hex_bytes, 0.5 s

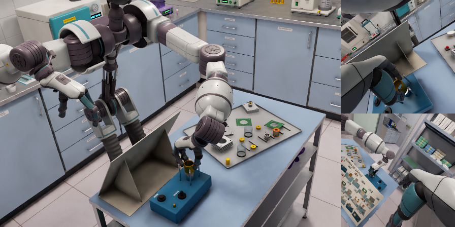R -362 611 1003, 0 100 1, 93 0 -37, 119, tips 21 -14 152, 30 130 154, 6 130 155. L -5 929 1097, -1 100 1, 79 2 -61, 33, tips 22 -30 153, 34 -82 155, 9 -84 154. Base. Camera 1075, -5 53 85, 100 8 0

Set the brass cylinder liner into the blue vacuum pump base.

80080080080080080000080080080080080080080080080080480189F800800800D92800800800800800800800800800800800800
